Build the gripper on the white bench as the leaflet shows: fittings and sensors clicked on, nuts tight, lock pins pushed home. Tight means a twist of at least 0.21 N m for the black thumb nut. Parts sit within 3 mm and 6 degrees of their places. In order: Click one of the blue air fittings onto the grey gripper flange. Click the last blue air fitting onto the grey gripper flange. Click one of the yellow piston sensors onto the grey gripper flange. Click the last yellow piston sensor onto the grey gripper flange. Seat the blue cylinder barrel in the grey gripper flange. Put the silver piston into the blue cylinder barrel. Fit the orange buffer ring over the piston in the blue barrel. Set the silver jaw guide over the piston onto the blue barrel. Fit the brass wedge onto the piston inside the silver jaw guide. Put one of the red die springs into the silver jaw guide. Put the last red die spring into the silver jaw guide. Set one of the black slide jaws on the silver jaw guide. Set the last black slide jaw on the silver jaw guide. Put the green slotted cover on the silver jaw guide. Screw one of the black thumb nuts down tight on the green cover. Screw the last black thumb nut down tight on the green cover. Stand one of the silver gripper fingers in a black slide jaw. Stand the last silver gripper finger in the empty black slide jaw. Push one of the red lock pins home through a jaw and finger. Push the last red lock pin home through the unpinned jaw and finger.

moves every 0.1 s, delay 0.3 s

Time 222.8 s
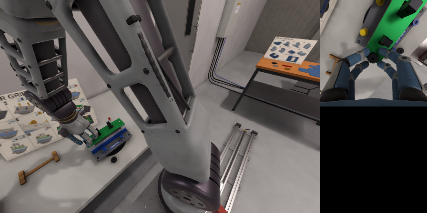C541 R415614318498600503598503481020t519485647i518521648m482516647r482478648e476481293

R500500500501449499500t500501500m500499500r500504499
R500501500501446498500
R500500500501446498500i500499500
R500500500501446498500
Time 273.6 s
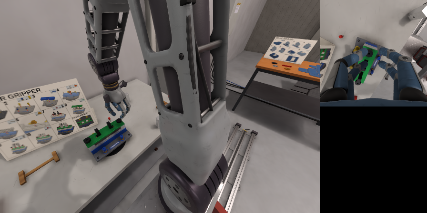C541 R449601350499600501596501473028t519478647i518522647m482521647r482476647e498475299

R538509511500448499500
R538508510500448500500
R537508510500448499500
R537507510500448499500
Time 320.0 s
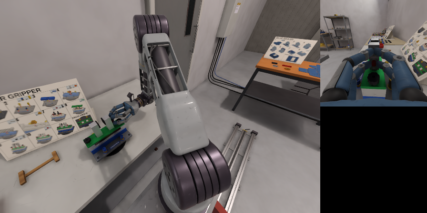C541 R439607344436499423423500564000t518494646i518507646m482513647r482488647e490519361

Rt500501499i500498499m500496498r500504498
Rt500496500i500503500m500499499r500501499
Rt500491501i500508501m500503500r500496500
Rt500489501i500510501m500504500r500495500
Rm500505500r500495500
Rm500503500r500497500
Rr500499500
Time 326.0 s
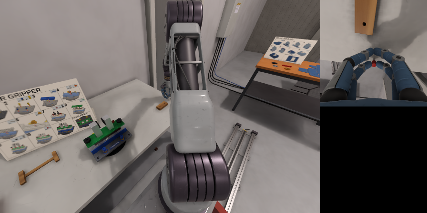C541 R512635432501600500415501553000t518495646i518507646m482513646r482488647e515511360

R500487500
R498473498500498499500
R490464488502491497500
R480466476505483495500
R470471465507476492500
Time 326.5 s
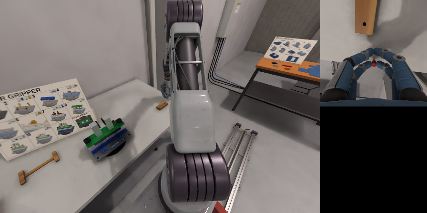C541 R512633432501600500415501553000t518494646i518507646m482513647r482488647e515510359

R465478461507472489500
R463482458506470487500
R463482458505470486500
R463482458504471485500
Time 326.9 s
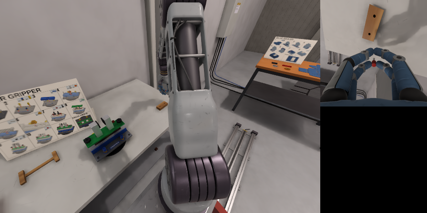C541 R505620424507600507406504534000t518494646i518507646m482513647r482488647e510498346

R463482458503472484500
R463482458502472483500t500502499
R463483458501472482500
R463483458500473481500
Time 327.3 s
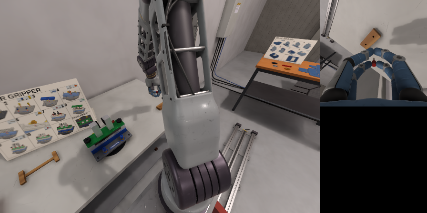C541 R490612406520596521403522493000t518494646i518507646m482513647r482488647e500486328

R463483458500474481500
R463483458499474480500
R464483458498475478500
R463483459497476477500
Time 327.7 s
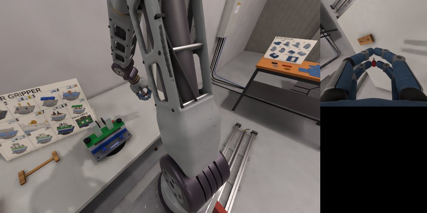C541 R475604389533588535422546457000t518494646i518507646m482513647r482488647e493481313

R463483458496477477500
R463484458495478476500
R463485458495479474500
R463487458494480473500
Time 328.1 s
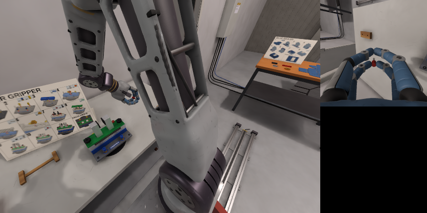C541 R460596372543577548460564434000t518494646i518507646m482513647r482488647e485480302

R463489457493482473500
R463492457492483472500
R462494457492483470500
R462497457492485470500
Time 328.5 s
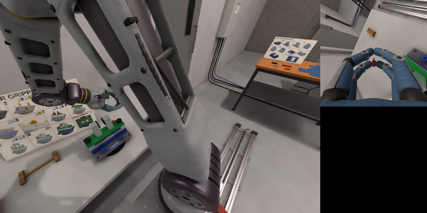C541 R445589354552562558507565424000t518494646i518507646m482513647r482488647e474482294

R462499456491486469500
R462501457490488469500
R464506459491489470500
R471523468493492476500
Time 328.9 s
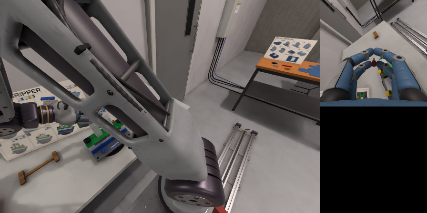C541 R430586336560545566549544425000t518494646i518507646m482513647r482488647e458490286

R480540477496495482500
R489543488503498484500
R495536494509499485500
R500526501511500487500
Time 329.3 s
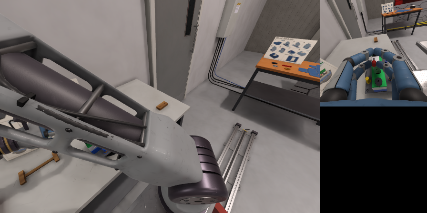C541 R415589319564528571572509431000t518494646i518507646m482513647r482488647e441504276

R504517505509500491500
R505510505506500495500
R503505502
hold
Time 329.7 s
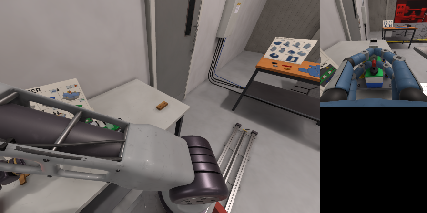C541 R412603316567507574574499433000t518494646i518507646m482513647r482488647e427523273

hold
hold
hold
hold
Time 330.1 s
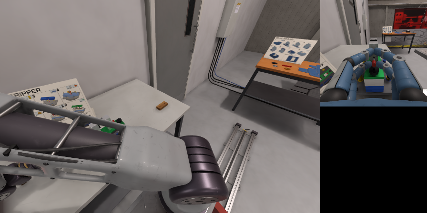C541 R414606318567500574574499433000t518494646i518507646m482513647r482488647e424527274

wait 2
R501501502
R502502503
R502501503
R502501502
R502501502
R503502503
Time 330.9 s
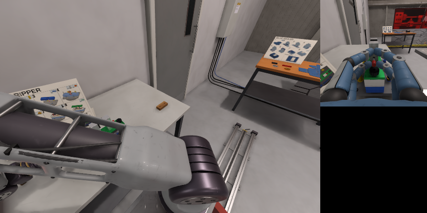C541 R414606318567500574574499433000t518494646i518507646m482513647r482488647e424527274

R503501503
R502501502
R502500502
hold
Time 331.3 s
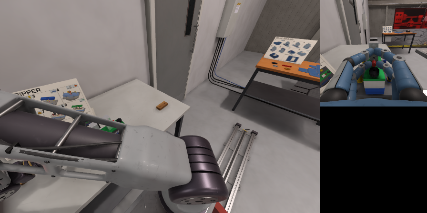C541 R415607319567500574574499433000t518494646i518507646m482513647r482488647e424527275

hold
R500500501
hold
hold
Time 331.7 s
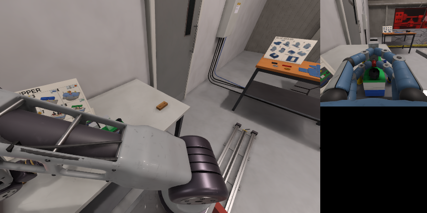C541 R416607320567500574574499433000t518494646i518507646m482513647r482488647e425527275

hold
R501500501500501499500
R503500503500503499500
R504500505
R504500506
R504500505
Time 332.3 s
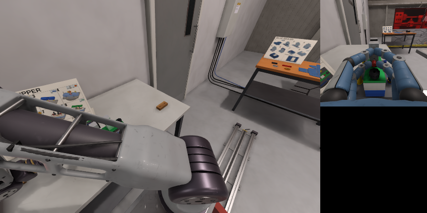C541 R416607320567500574574499433000t518494646i518507646m482513647r482488647e425527276

R504500504
hold
R501500501
hold
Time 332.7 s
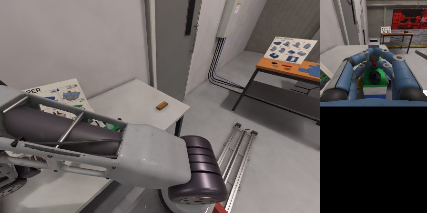C541 R418607323569500572572499431000t518494646i518507646m482513647r482488647e425527278

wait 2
Rt500501499i500498499m500495498r500505498
Rt500495500i500503500m500499499r500501499
Rt500490501i500509501m500503500r500496500
Rt500489501i500510501m500504500r500495500
Rm500504500r500495500
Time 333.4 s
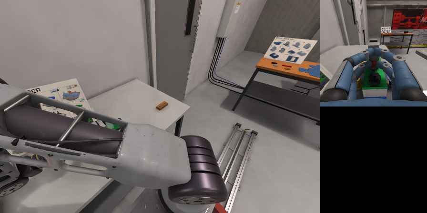C541 R418607323569500572572499431000t518494646i518507646m482513647r482488647e425526278

Ri500504500
hold
hold
R496500496
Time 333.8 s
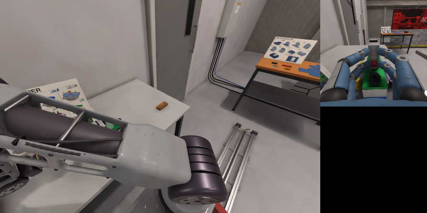C541 R418607323569500572572499431017t518483647i518516647m482516647r482484647e425526278

R490499490
R489496489495500505500t500497499i500503500m500503500r500497500
R494490493488500513500t500494499i500506500m500506500r500494500
R501482500486501522500t500491500i500510500m500509500r500491500
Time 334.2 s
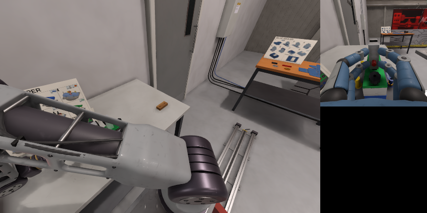C541 R417607322569500572572499431019t518482647i518518647m482518646r482482647e425527278

R504475504490504530500t500489500i500511500m500511500r500489500
R506473507494508534500t500490500i500511500m500511500r500490500
R507474507496511536500i500507500r500493500
R508477509496513536500m500504500
